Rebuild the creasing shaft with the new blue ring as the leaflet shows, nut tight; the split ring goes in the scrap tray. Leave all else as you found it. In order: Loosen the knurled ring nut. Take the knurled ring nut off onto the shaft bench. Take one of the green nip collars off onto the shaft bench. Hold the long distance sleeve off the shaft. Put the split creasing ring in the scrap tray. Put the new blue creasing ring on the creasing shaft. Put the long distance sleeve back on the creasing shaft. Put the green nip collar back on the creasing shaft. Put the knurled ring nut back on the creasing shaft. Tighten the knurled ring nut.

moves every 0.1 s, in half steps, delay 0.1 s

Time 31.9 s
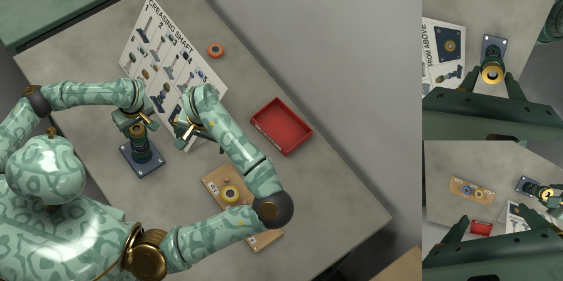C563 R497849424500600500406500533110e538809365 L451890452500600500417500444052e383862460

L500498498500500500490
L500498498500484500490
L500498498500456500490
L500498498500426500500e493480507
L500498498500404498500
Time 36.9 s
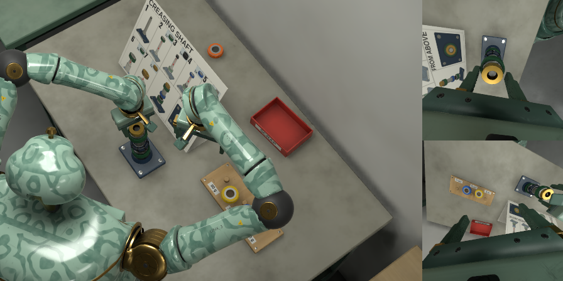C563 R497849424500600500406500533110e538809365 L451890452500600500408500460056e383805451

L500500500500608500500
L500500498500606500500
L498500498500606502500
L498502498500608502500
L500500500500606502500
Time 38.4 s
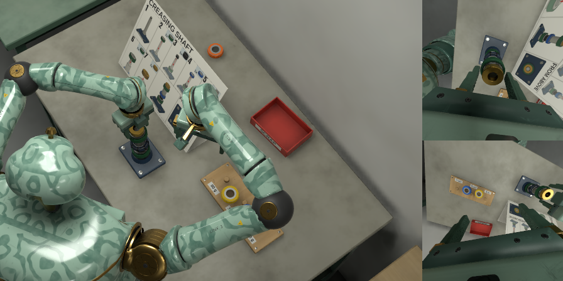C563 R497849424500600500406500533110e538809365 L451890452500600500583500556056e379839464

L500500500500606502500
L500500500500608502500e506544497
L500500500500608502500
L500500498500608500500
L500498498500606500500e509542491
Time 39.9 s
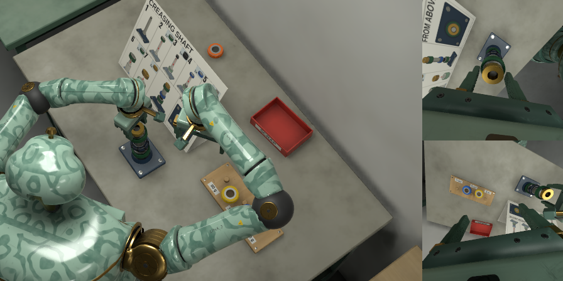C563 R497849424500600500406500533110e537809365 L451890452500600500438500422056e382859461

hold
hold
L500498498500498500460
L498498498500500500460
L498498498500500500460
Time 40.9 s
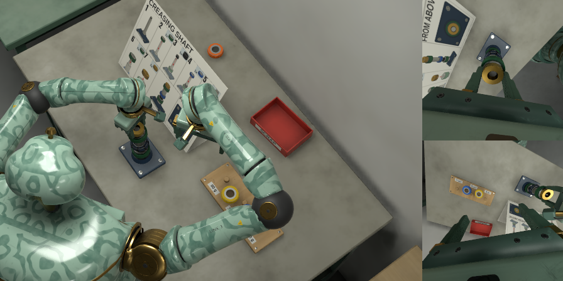C563 R496849424500600500406500533110e537809365 L451890452500600500449500414042e382858461

L500498500502396498500
L500498500502392498500e491464507
L500498500502392498500
L500498502502392498500
L500498502502392498500
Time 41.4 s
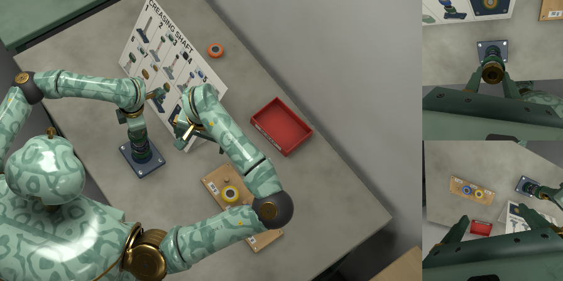C563 R496849424500600500406500533110e537809365 L451890452500600499541499409042e380849463

L498496502502392498500
L498496502502392500500
L498496502502392500500
L498496502502394498500
L498496502502392498500
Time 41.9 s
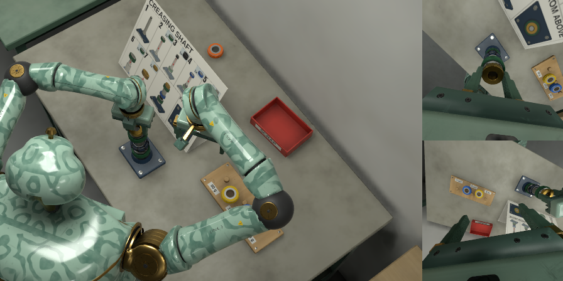C563 R497849424500600500406500533110e538809365 L451890452500600499599500483042e379837464

L498496502502392500500
L498496502502394500500
L496494502502392498500
L496494502502392498500
L496494502502392498500
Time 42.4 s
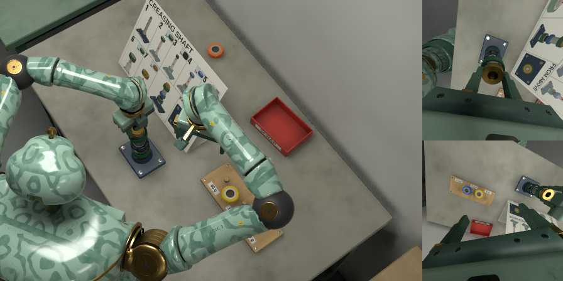C563 R497849424500600500406500533110e538809365 L451890452500600499568501573042e379826462

L496494502502394498500
L496494502502394500500
L496494500502392500500
L496494500502392500500
L496492500502394500500
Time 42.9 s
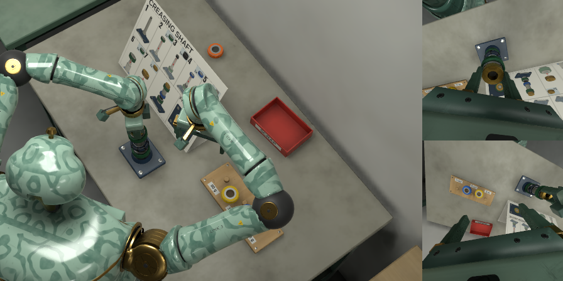C563 R497849424500600500406500533110e537809365 L451890452500600499477501597042e380815458

L496492500502392500500
L496492500502392500500
L496492500502392498500e501476486
L498492498502392498500e499490494
L498492498500392498500e500496498
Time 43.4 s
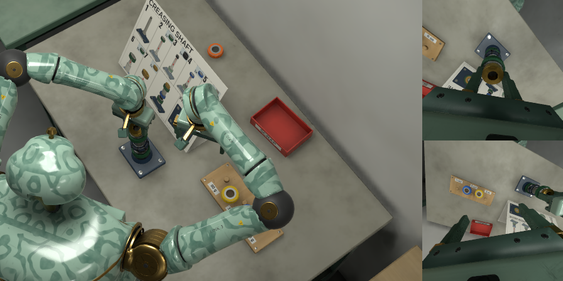C563 R497849424500600500406500533110e537809365 L451890452500600500406500535042e383807452

L498492498500394498500e500496498
L498490498500394498500e503484490
L498496498500392498500
L500498498500400500500
L500498498500416500500
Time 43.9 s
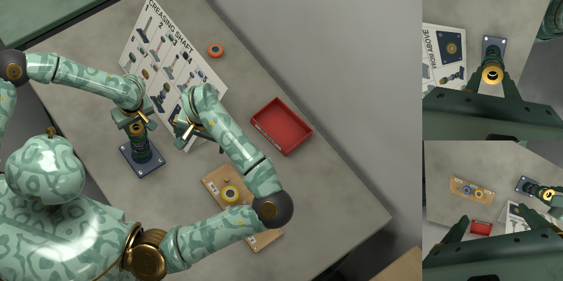C563 R496849424500600500406500533110e537809365 L451889452500600500419500441042e384803450

L500496500500442500500
L498498500500474500500
L500498498
hold
hold
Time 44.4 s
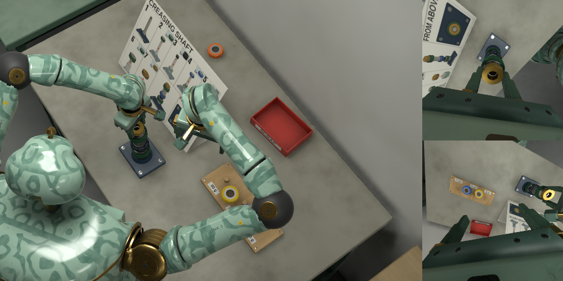C563 R497849424500600500406500533110e538809365 L451889452500600500444500417042e387799446

hold
hold
L498496500
L498496498
hold
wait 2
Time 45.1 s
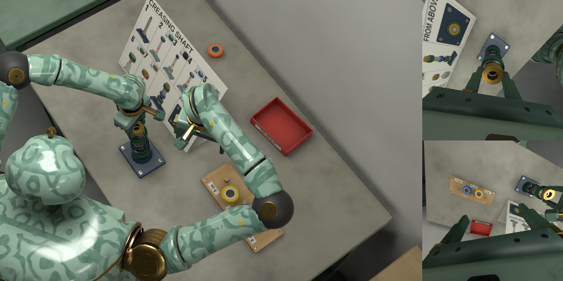C563 R497849424500600500406500533110e538809365 L451889452500600500443500418042e386799445

L500478498
L497462490500504498500
L490466455500520498500
L483486421500540500500
L480528415500554502500
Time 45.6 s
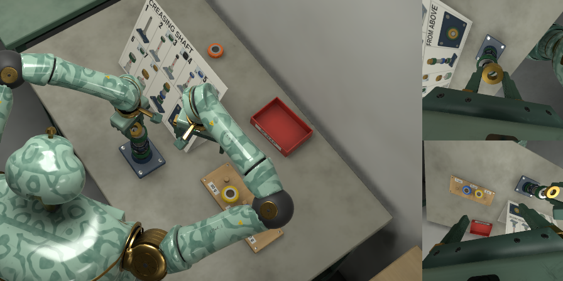C563 R497849424500600500406500533110e538809365 L449883446501600500435500424042e384796444

L483568425500558502500
L486594439500558502500
L489600451500556500500
L490604457498556500500
L490606461498554500500
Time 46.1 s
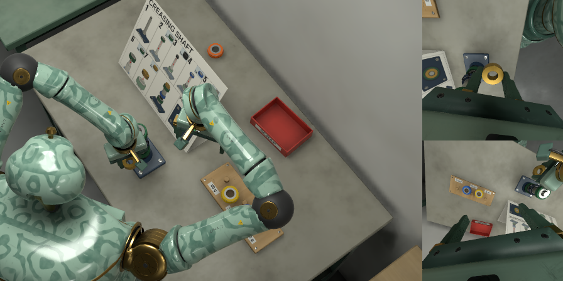C563 R497849424500600500406500533110e538809365 L446903429500600500406500466042e389802446

L491606465500550500500
L491606469500544500500
L494596478500530500500e524590520
L497580490e503596530
L498554500502502500500e496574522
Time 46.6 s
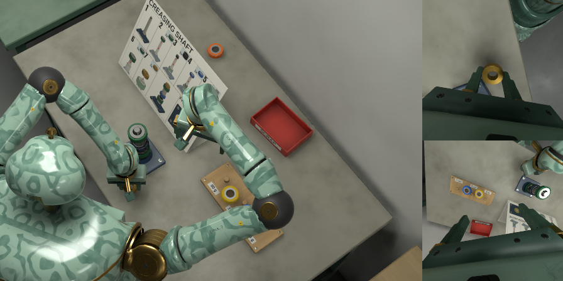C563 R497849424500600500406500533110e538809365 L444930421500600499400500503042e400823451

L498532502502500500500e495544513
L498514500
hold
hold
L500504498500500500520
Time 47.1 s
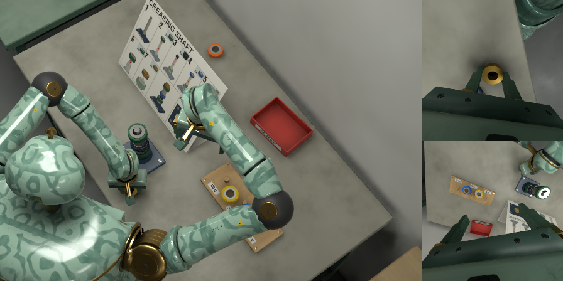C563 R497849424500600500406500533110e537809365 L444936421500600500400500503042e399834454

hold
L500502500
hold
L500496500
L500482500
L500460500
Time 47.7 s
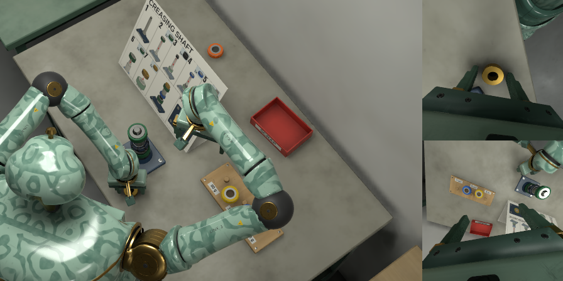C563 R497849424500600500406500533110e538809365 L444936421500600500400500503062e399834454

L501428506
L503404516
L507396529
L510396541500500500514
L511396549
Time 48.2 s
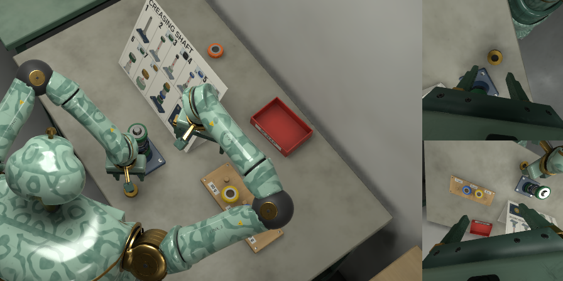C563 R497849424500600500406500533110e538809365 L445915426500600500400500503062e393820454

L511398551
L511404557
L514408565
L517420575
L517440579
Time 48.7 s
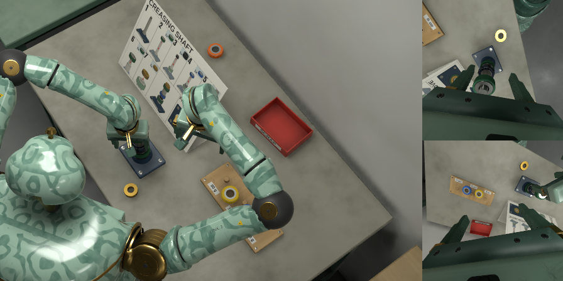C563 R497849424500600500406500533110e538809365 L448890441500600500400500503076e382809454

L512500559
L505558530
L503570510
L500548502
L500522498
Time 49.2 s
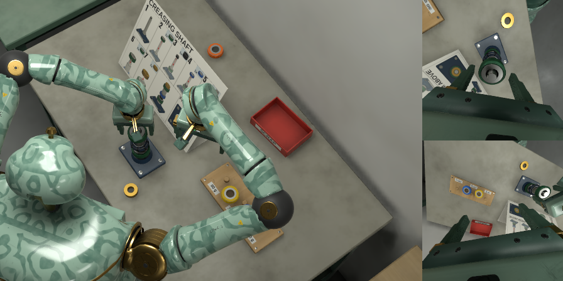C563 R497849424500600500406500533110e538809365 L451895452500600500400500503076e382814457

L498508498
hold
hold
L500498498
L500498498500500500460
L500498498500500500460
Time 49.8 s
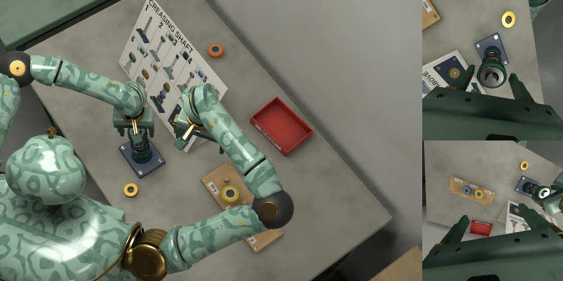C563 R497849424500600500406500533110e537809365 L451897452500600500400500503076e382816457

L500500500500500500460
L498500500500500500490
L498500500500500500490
L498500500500500500490
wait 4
L498482498
L498458500
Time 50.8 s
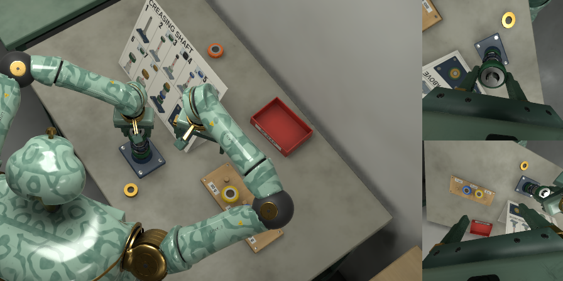C563 R497849424500600500406500533110e538809365 L451897452500600500400500503057e382816457

L494428501
L487416507
L463438532
L441476554
L435528558
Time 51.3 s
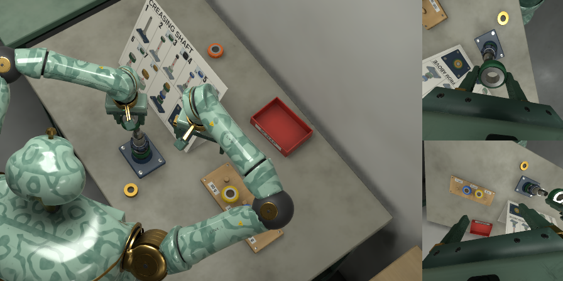C563 R497849423500600500406500533110e537809365 L445882456500600500400500503057e376808456

L444568549
L457592538
L469600529
L472604525
L474606523
